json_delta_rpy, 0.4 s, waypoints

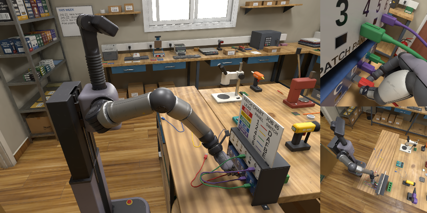R 612 -298 78, 54 -3 -84, 2 -100 4, 3, tips 13 29 105, 13 50 106, 6 38 53, -8 36 47. Base. Camera 251 -867 737, 8 88 -47, 99 -11 -4

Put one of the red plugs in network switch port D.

{"arm": {"position": {"x": 10.8, "y": 2.9, "z": 1.0}, "rotation": {"roll": 0.0, "pitch": -0.1, "yaw": 0.1}, "grip": 0.00, "thumb": {"thumb_x": 1.9, "thumb_y": 15.0, "thumb_z": -5.6}, "index": {"index_x": 2.5, "index_y": -14.9, "index_z": -5.5}, "middle": {"middle_x": 0.0, "middle_y": 0.0, "middle_z": -0.1}, "ring": {"ring_x": 0.0, "ring_y": -0.4, "ring_z": 0.0}}, "base": {"forward": 0.1, "left": 0.0, "turn_left": 0.0}}
